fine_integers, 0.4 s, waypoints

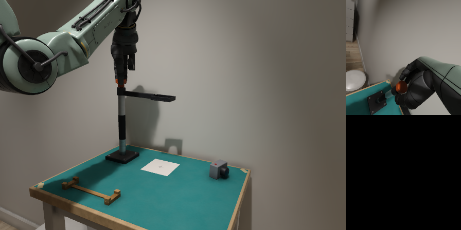R 673 51 291, -1 -1 -100, 80 60 -1, 42, tips 19 26 148, 31 87 150, 8 87 150, -13 48 79. Camera 36 -457 347, 88 42 -22, 44 -90 3
67293,5111,29072,-14117,-28064,179,4209,1918,2554,14838,3053,8681,14999,772,8667,14954,-1341,4843,7916

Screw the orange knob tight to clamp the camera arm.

67471,5045,29144,-4015,-31150,-7,3303,1918,2954,14838,3051,8174,15000,772,8267,14954,-1339,4848,7920
